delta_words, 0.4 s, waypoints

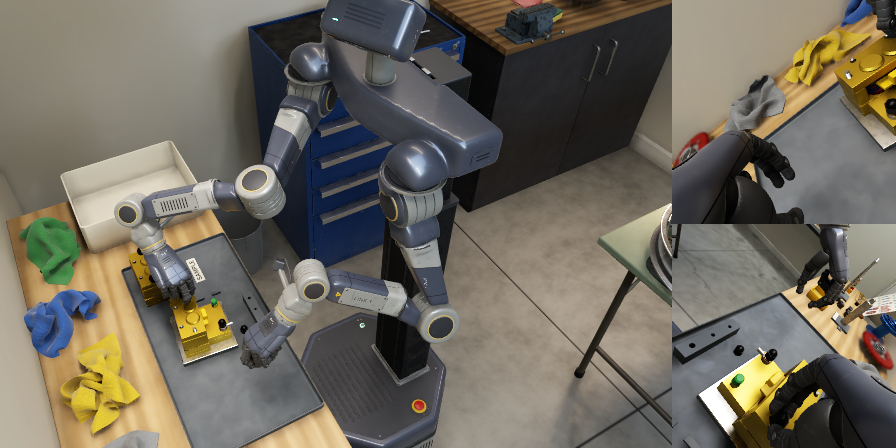R -366 1155 922, 0 100 0, 68 0 -74, 10, tips 15 33 124, 24 57 125, 6 59 125, -10 40 60, -21 40 54. L -155 1149 743, 0 100 0, 88 0 48, 28, tips 15 -25 124, 23 -68 126, 6 -68 126, -10 -40 66, -22 -39 60. Base. Camera 1272, 0 71 71, 100 0 0

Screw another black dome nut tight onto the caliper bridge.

R right 1 up 1 near 1 cw 52 close 10t502517495i498493497m500493497r500500497l500500497 L right 0 tipaway 0 open 1t500500500i500500500m500500500r500500500l500500500 B500500500
